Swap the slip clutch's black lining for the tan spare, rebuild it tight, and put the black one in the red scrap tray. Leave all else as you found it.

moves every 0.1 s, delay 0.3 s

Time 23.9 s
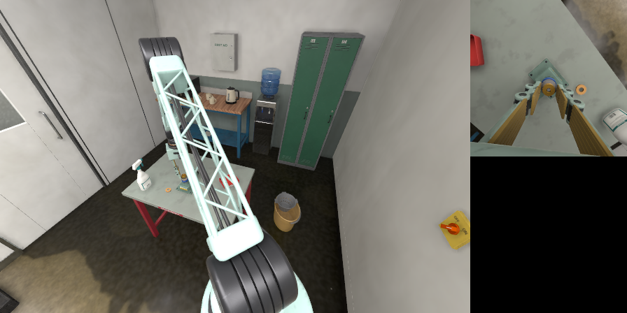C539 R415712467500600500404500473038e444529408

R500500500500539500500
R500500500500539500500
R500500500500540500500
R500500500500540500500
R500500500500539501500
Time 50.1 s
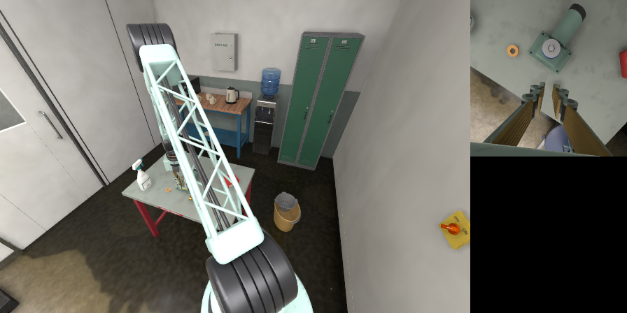C539 R420715443500600502599500510019e442521401

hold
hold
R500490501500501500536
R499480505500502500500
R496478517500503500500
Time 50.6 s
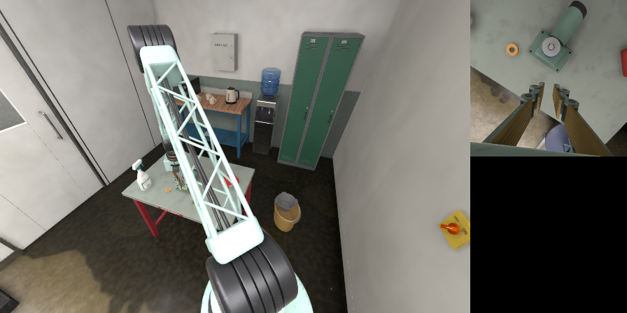C539 R420715443500600500599500510022e442522402

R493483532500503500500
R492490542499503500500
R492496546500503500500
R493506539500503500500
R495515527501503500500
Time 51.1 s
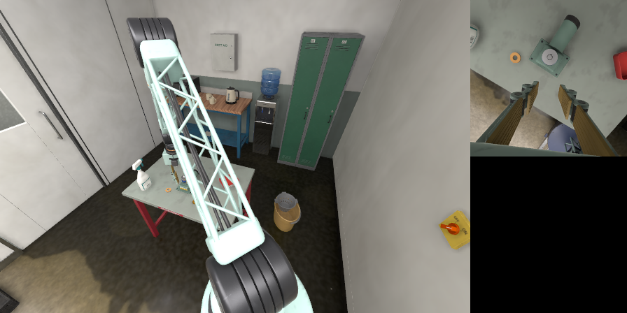C539 R418707450500600500600500506058e444518400

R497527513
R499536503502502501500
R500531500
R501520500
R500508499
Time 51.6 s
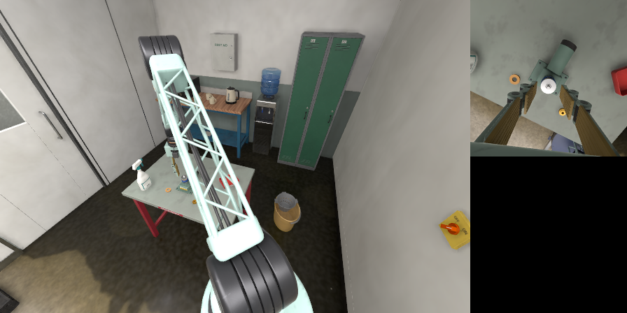C539 R415711467501600498600499501058e444530408

hold
hold
hold
R500501500500500500478
hold
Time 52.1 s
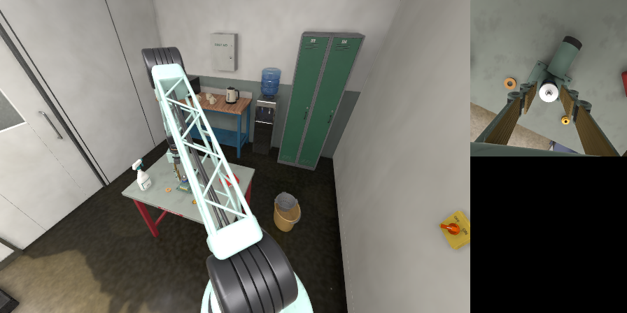C539 R415721467500600500600500500058e443536411

hold
hold
hold
hold
R500500500500500500490
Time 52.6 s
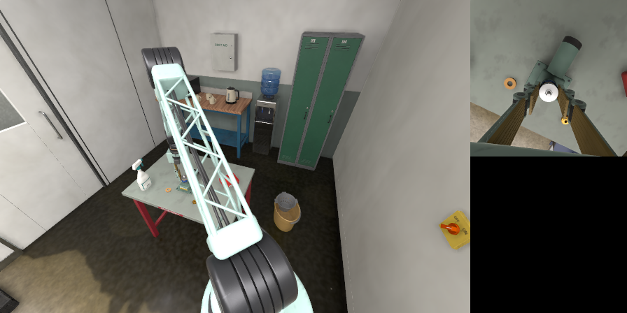C539 R415721467500600500600500500043e443536411

hold
hold
hold
hold
R500495500
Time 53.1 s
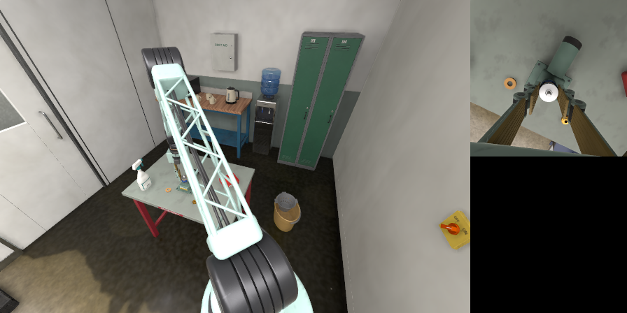C539 R415721467500600500600500500043e443536411

R500490500
R500483500
R500479500
R500475500
R500474500
R498478496
R496483492
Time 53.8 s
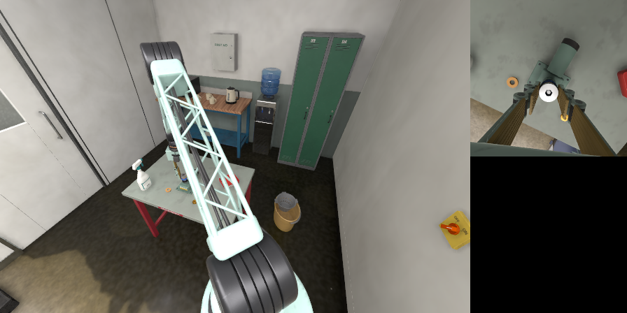C539 R415715467500600500600500500043e444532409

R492491485
R488496480
R487500476
R488502475
R488506476
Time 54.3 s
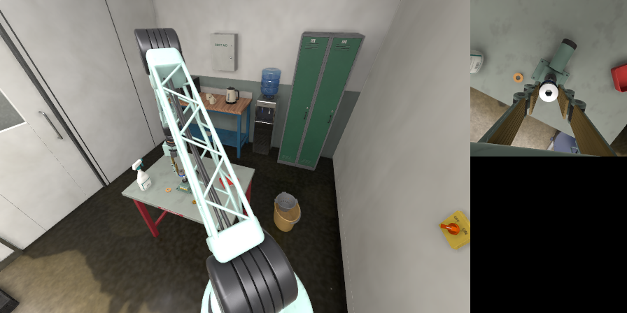C539 R413705464499600500600501500043e444523404

R488509478
R489513480
R490516481
R491520484
R493522487
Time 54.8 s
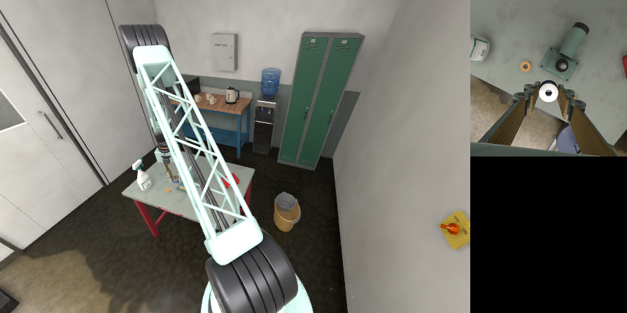C539 R406708451500600500600500500043e437521399

R495524490
R496525492
R497525495
R499526497
R500526499
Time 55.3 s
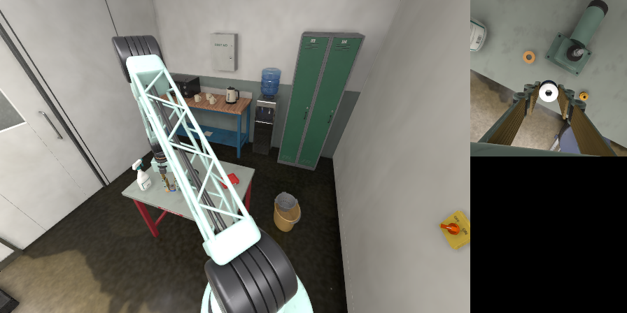C539 R402719443500600500600500500043e430529400

R500526499
R500522500
R500519500
R500513500
R500508500
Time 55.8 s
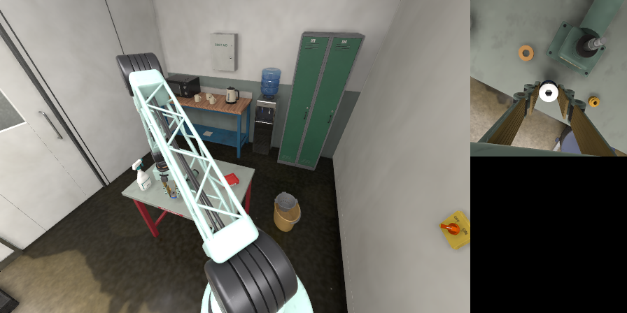C539 R401734441500600499600500500043e426541404

R500503500
hold
hold
R500501499500500500513
hold
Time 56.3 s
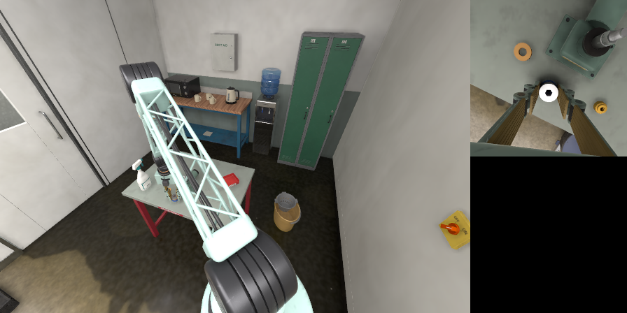C539 R401741441500600500600500500043e425547406

hold
hold
hold
hold
R500494500
R500483500
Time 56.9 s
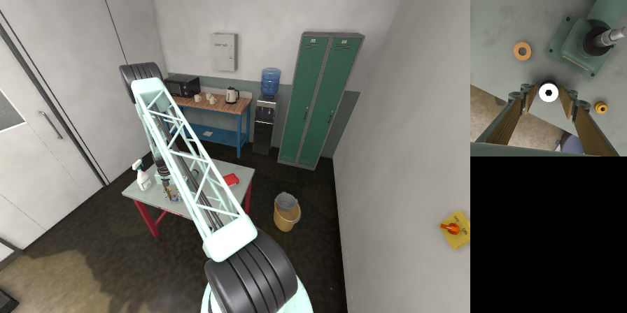C539 R401741441500600500600500500056e424547406

R500469501
R501458502
R503451505
R506450510
R510456520
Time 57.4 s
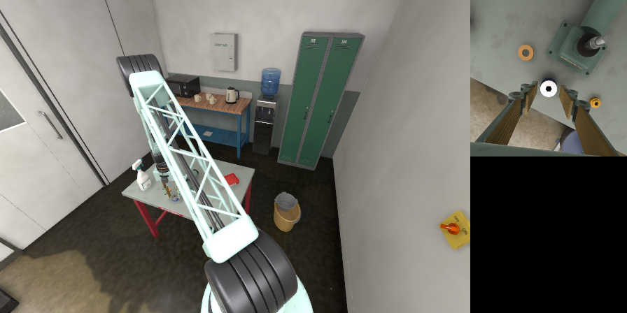C539 R401732441500600500600500500056e426540404

R515464530
R520474537
R523484543
R521497540
R516509531
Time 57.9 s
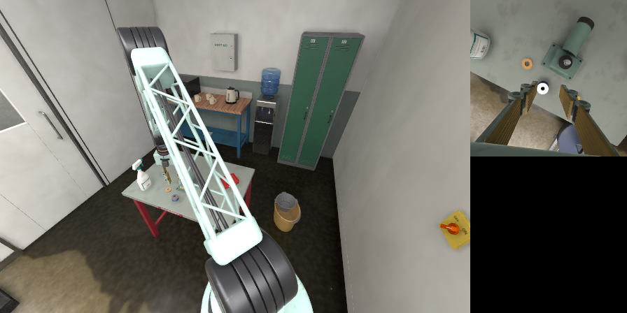C539 R406708451499600500600501500056e436523399

R510521518
R504530508
R501533502
R500528500
R500519499502500500500
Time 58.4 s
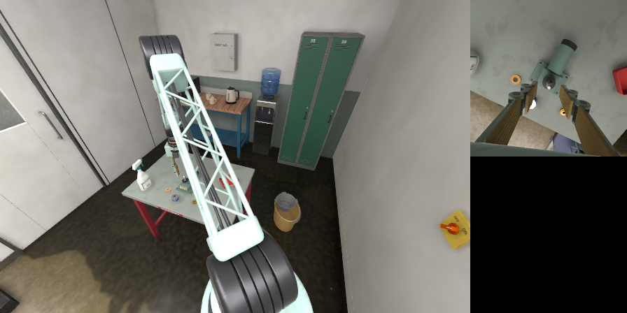C539 R415711467500600498600500500056e445528408

R500513499
R500507500
hold
hold
hold
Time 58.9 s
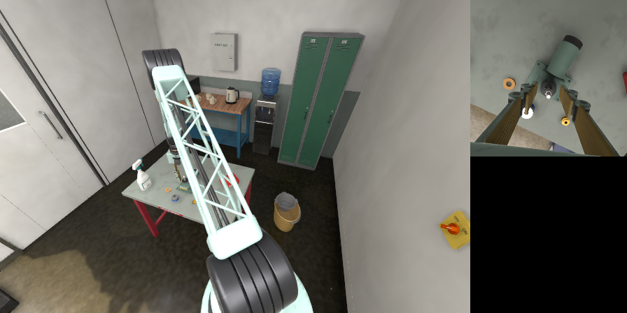C539 R415723467500600500600500500056e443538412

R500500500500500500476
hold
hold
hold
hold
hold
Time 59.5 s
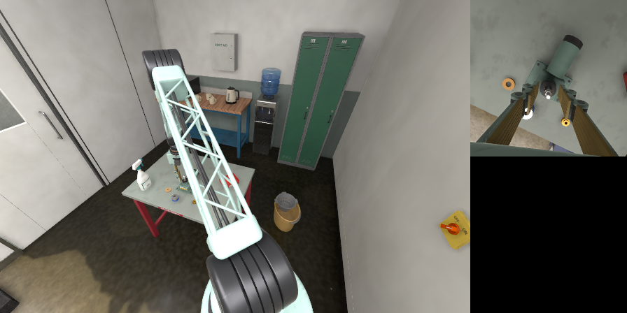C539 R415723467500600500600500500043e443538412

R500500500500500500492
hold
hold
hold
hold
R500498500500506500500
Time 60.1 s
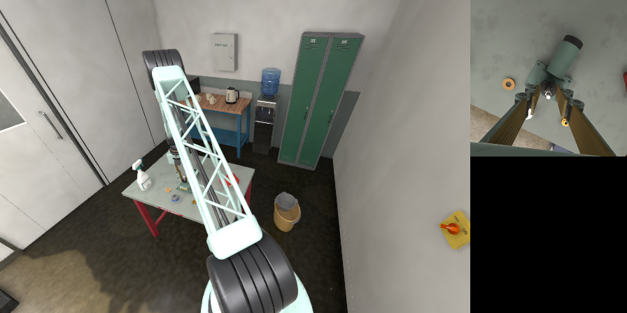C539 R415723467500600500600500500038e443538412

R500494500500512500500
R500491500500515500500
R500488500500515500500
R500485500500514500500
R500480500499514500500
R500476500499515499500
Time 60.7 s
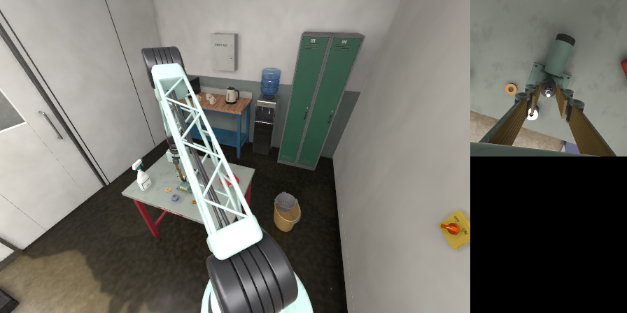C539 R415720467500600500598500482038e443536411

R501474500499515499500
R506478501500516500500
R515483503500518500500
R527491504499519500500
R536497506499519500500
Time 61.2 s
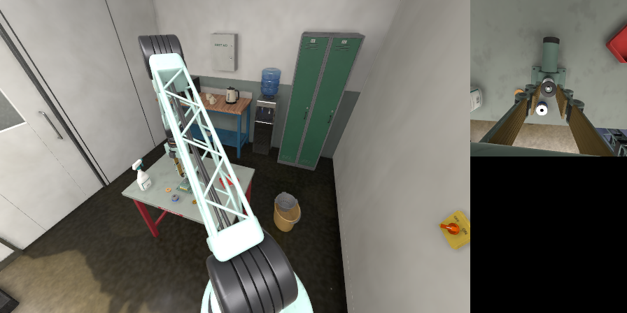C539 R416708467500600500589500455038e445528407

R541500508500519500500
R543501507500519499500
R543502507500519499500
R542503507500519499500
R542503507500519499500
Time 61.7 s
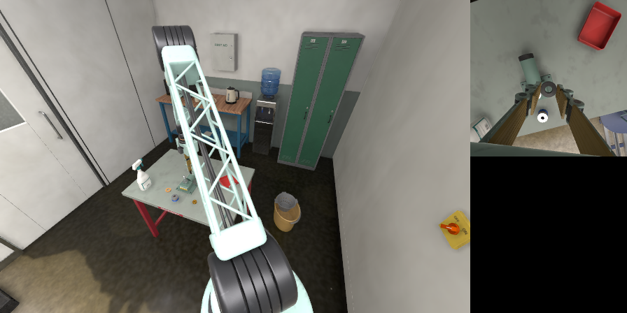C539 R433705470499600500568501426038e456522409

R542504507500519498500
R542505507500519498500
R542506507500519499500
R542508507500519499500
R541509507500519499500
